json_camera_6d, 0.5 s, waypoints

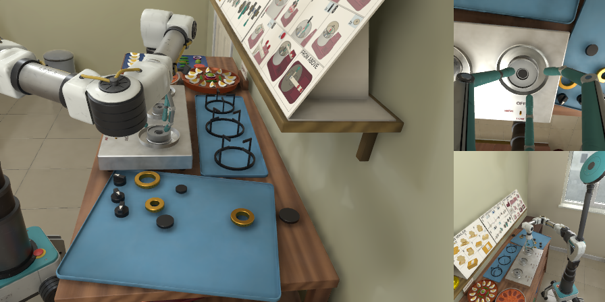R -207 -84 1120, -8 85 53, -29 49 -82, 63, tips 0 -38 199, 33 19 199, -33 19 199. Base. Camera 665, 8 -85 -53
{"arm": {"position": [-0.207, -0.084, 1.120], "rotation": [0.953, 0.220, -0.209, -0.293, 0.485, -0.824], "gripper": 0.063, "thumb": [0.000, -0.038, 0.199], "index": [0.033, 0.019, 0.199], "middle": [-0.033, 0.019, 0.199]}, "base": [0.000, 0.000, 0.000]}

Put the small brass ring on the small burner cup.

{"arm": {"position": [-0.187, 0.035, 0.968], "rotation": [0.994, 0.105, -0.015, -0.068, 0.524, -0.849], "gripper": 0.063, "thumb": [0.000, -0.038, 0.200], "index": [0.033, 0.019, 0.199], "middle": [-0.033, 0.019, 0.199]}, "base": [0.000, 0.000, 0.000]}
